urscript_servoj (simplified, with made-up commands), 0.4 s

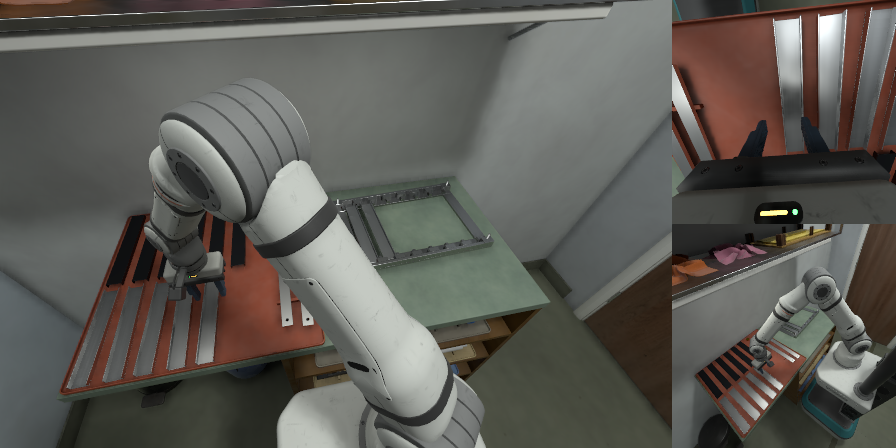R joints -45 32 108 -1 39 45, 421 360 890, 0 0 -100, -1 100 0, 48. Torso joints 488. Base. Camera 2 135 1519, 67 -13 -73, -19 -98 0
servoj([-0.7878, 0.5650, 1.8912, -0.0094, 0.6851, 0.7892])
rq_move(143)
set_torso([0.488])
set_base([0.000, 0.000, 0.0000])

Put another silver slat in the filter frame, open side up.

servoj([-0.7973, 0.5735, 1.8809, -0.0045, 0.6853, 0.7938])
